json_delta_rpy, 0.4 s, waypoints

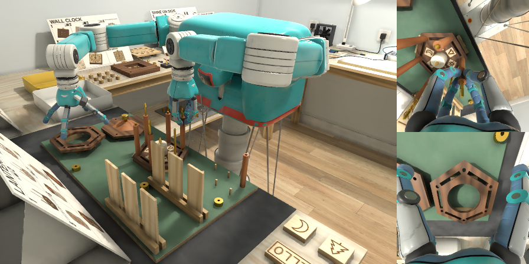R 531 -201 86, -1 0 -100, 72 -70 0, 126, tips 0 -94 109, 94 0 110, 0 94 110, -94 0 110. L 320 61 134, 0 1 -100, -96 -28 0, 10, tips 0 11 124, 13 0 123, 0 -13 124, -11 0 123. Base. Camera 836 662 524, -61 -63 -48, -73 68 2

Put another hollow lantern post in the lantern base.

{"right": {"position": {"x": 0.2, "y": 0.5, "z": 0.5}, "rotation": {"roll": 0.1, "pitch": -0.1, "yaw": 0.3}, "thumb": {"thumb_x": 0.0, "thumb_y": -0.1, "thumb_z": 0.2}, "index": {"index_x": 0.3, "index_y": 0.0, "index_z": -0.2}, "middle": {"middle_x": 0.0, "middle_y": 0.3, "middle_z": -0.2}, "ring": {"ring_x": -0.3, "ring_y": 0.0, "ring_z": -0.2}}, "left": {"position": {"x": 0.0, "y": 0.0, "z": -14.0}, "rotation": {"roll": -0.1, "pitch": -0.1, "yaw": 0.0}, "grip": 0.00, "thumb": {"thumb_x": 0.0, "thumb_y": -1.0, "thumb_z": 0.0}, "index": {"index_x": -1.3, "index_y": 0.0, "index_z": -0.2}, "middle": {"middle_x": 0.0, "middle_y": 2.1, "middle_z": -0.1}, "ring": {"ring_x": 1.0, "ring_y": 0.0, "ring_z": -0.1}}, "base": {"forward": -0.8, "left": 0.0, "turn_left": 0.0}}
